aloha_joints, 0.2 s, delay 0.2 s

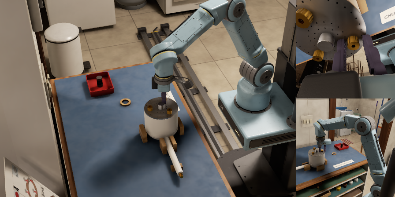R joints -16 22 9 88 -28 83 18, 526 191 1035, 1 0 -100, -28 -96 0, 27. Torso joints 428. Camera 911 1550 2172, -18 -76 -62, -97 26 -3
[-0.272, 0.381, 0.164, 1.544, -0.482, 1.442, 0.316, 0.37, 0.428]

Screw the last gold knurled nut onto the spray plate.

[-0.153, 0.366, 0.327, 1.585, -0.531, 1.429, -0.490, 0.37, 0.428]
